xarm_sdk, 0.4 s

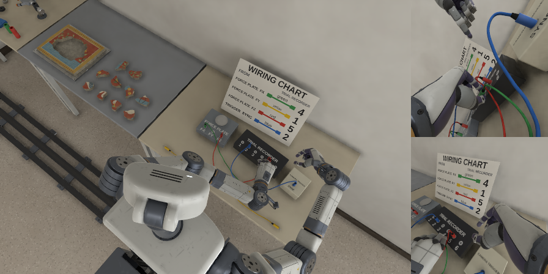R 636 -194 952, -16 55 -82, 96 29 0, 10, tips 15 29 124, 15 64 125, 7 44 74, -10 40 66, -22 39 59. L 564 -80 854, 50 51 -70, -84 10 -53, 0, tips 14 -34 125, 16 -54 126, 7 -44 65, -10 -41 58, -21 -41 52. Base. Camera 12 -135 2087, 36 26 -90, 61 -79 2
right.set_servo_cartesian([636.3, -194.0, 951.7, 179.8, -35.1, 106.9])
right.set_gripper_position(84)
right.move_thumb(14.9, 29.3, 124.0)
right.move_index(15.1, 63.8, 124.9)
right.move_middle(6.7, 43.7, 74.3)
right.move_ring(-9.9, 40.4, 66.2)
right.move_little(-21.6, 38.9, 59.4)
left.set_servo_cartesian([564.1, -80.1, 854.1, -142.6, 28.5, -76.5])
left.set_gripper_position(4)
left.move_thumb(13.9, -33.6, 124.6)
left.move_index(16.2, -54.4, 125.7)
left.move_middle(6.7, -43.6, 65.4)
left.move_ring(-9.6, -41.0, 57.6)
left.move_little(-21.5, -40.9, 52.1)
base.move(0.0, 0.0, 0.0)

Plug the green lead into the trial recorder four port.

right.set_servo_cartesian([636.3, -193.7, 951.8, 179.8, -35.1, 106.9])
right.set_gripper_position(85)
right.move_index(14.8, 64.3, 125.0)
right.move_middle(6.6, 43.6, 74.3)
right.move_ring(-9.9, 40.4, 66.4)
right.move_little(-20.8, 38.8, 59.0)
left.set_servo_cartesian([566.5, -74.3, 892.7, -144.0, 9.8, -70.9])
left.set_gripper_position(0)
left.move_thumb(16.6, -51.8, 118.6)
left.move_index(19.1, -37.5, 118.6)
left.move_middle(6.7, -44.6, 63.4)
left.move_ring(-10.6, -42.0, 56.6)
left.move_little(-21.3, -41.2, 50.8)
